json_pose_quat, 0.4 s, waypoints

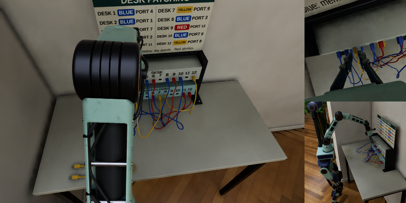R 632 14 233, 28 5 -96, 16 -99 0, 24. Base. Camera 23 -75 820, 64 -1 -77, 1 -100 2
{"arm": {"position": [0.632, 0.014, 0.233], "rotation": [0.012, -0.987, -0.081, -0.141], "gripper": 0.024}, "base": [0.000, 0.000, 0.000]}

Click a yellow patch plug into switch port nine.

{"arm": {"position": [0.574, 0.047, 0.246], "rotation": [0.031, -0.968, -0.191, -0.160]}}
